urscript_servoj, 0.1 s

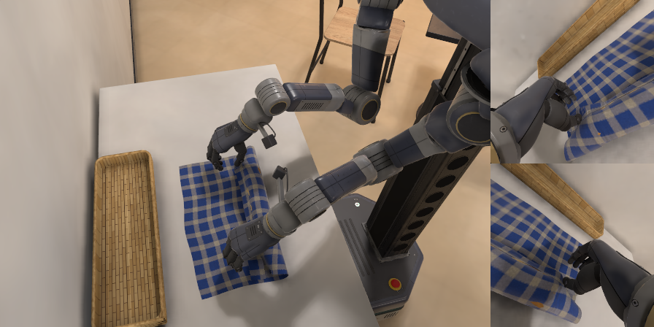R joints -62 24 45 96 -27 -77 14, 501 -43 44, 0 1 -100, 100 -5 0, 30, tips 15 24 124, 21 69 125, 4 69 126, -13 69 122, -28 71 109. L joints -47 28 67 101 -10 -78 -29, 512 215 44, 0 0 -100, -100 5 0, 31, tips 15 -24 124, 21 -69 125, 4 -69 125, -12 -69 122, -28 -71 109. Torso joints 628. Base. Camera 606 608 904, -14 -59 -79, -97 23 0
servoj([-1.0833, 0.4260, 0.7902, 1.6742, -0.4783, -1.3365, 0.2506]) # right
rq_move(176) # right
set_thumb([0.015, 0.024, 0.124]) # right
set_index([0.021, 0.069, 0.125]) # right
set_middle([0.004, 0.069, 0.126]) # right
set_ring([-0.013, 0.069, 0.122]) # right
set_little([-0.028, 0.071, 0.109]) # right
servoj([-0.8199, 0.4890, 1.1654, 1.7661, -0.1664, -1.3640, -0.5053]) # left
rq_move(174) # left
set_thumb([0.015, -0.024, 0.124]) # left
set_index([0.021, -0.069, 0.125]) # left
set_middle([0.004, -0.069, 0.125]) # left
set_ring([-0.012, -0.069, 0.122]) # left
set_little([-0.028, -0.071, 0.109]) # left
set_torso([0.628])
set_base([0.000, 0.000, 0.0000])

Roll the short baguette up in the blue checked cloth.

servoj([-1.0726, 0.4396, 0.7873, 1.6733, -0.4817, -1.3425, 0.2387]) # right
rq_move(175) # right
set_thumb([0.015, 0.024, 0.125]) # right
set_index([0.021, 0.070, 0.126]) # right
set_little([-0.028, 0.072, 0.109]) # right
servoj([-0.7999, 0.5170, 1.1461, 1.7684, -0.1873, -1.3850, -0.5119]) # left
set_thumb([0.015, -0.023, 0.124]) # left
set_index([0.021, -0.070, 0.125]) # left
set_middle([0.004, -0.070, 0.125]) # left
set_ring([-0.013, -0.069, 0.122]) # left
set_little([-0.028, -0.072, 0.109]) # left
